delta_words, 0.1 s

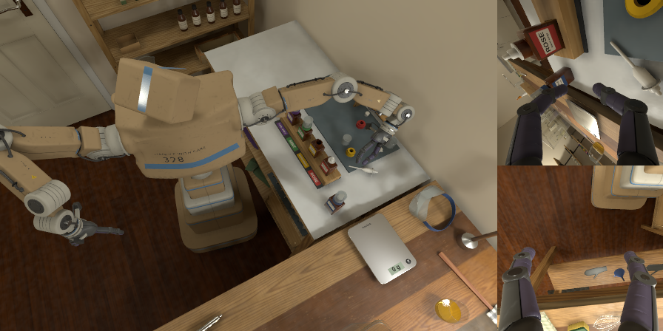R -522 960 191, 0 100 0, 97 0 25, 126, tips 0 -74 146, 0 74 147. L 451 1033 513, -49 69 -53, 74 65 17, 36, tips 0 26 146, 0 -26 147. Base. Camera 1145, -1 90 43, 100 1 0

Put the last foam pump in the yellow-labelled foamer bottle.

R right 0 L right 29 down 14 near 1 tipaway 17 ccw 14 open 1t500500500i500500500 B500500500
